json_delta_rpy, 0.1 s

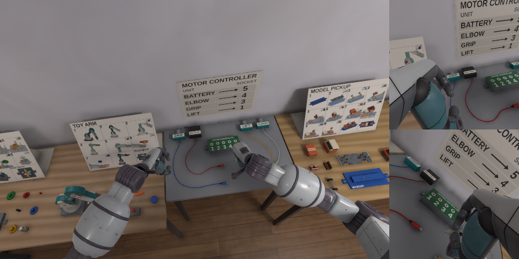R 619 -36 102, 13 -6 -99, 98 14 12, 0, tips 25 43 134, 28 69 136, 9 56 79. L 602 306 187, 3 -45 -89, -100 -6 0, 11, tips 24 -36 133, 26 -80 135, 9 -54 93. Base. Camera 186 162 1077, 55 0 -83, -12 -99 -8

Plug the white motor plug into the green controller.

{"right": {"position": {"x": 11.8, "y": 1.6, "z": 4.5}, "rotation": {"roll": -3.7, "pitch": -1.1, "yaw": 1.2}, "thumb": {"thumb_x": 0.0, "thumb_y": 1.0, "thumb_z": -1.0}, "index": {"index_x": -0.1, "index_y": 0.0, "index_z": -1.0}}}
